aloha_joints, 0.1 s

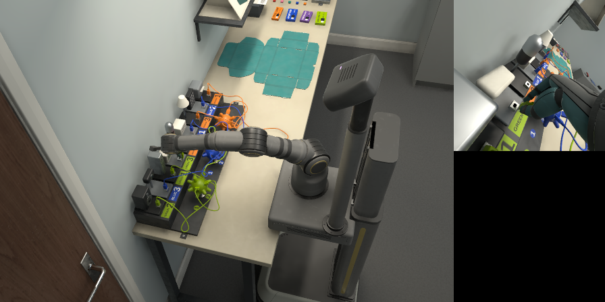R joints -36 48 -38 74 -11 67 104, 570 2 124, 8 0 -100, 0 -100 0, 2, tips 10 29 104, 13 49 106, 6 38 53. Torso joints 573. Base. Camera -10 1020 1491, 23 -60 -77, -96 -28 -7
[-0.635, 0.836, -0.667, 1.292, -0.184, 1.166, 1.821, 0.02, 0.010, 0.029, 0.104, 0.013, 0.049, 0.106, 0.006, 0.038, 0.053, 0.573, 0.000, 0.000, 0.000]

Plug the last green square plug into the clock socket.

[-0.686, 0.817, -0.701, 1.340, -0.212, 1.144, 1.888, 0.00, 0.014, 0.047, 0.098, 0.016, 0.031, 0.098, 0.006, 0.038, 0.053, 0.573, 0.000, 0.000, 0.000]
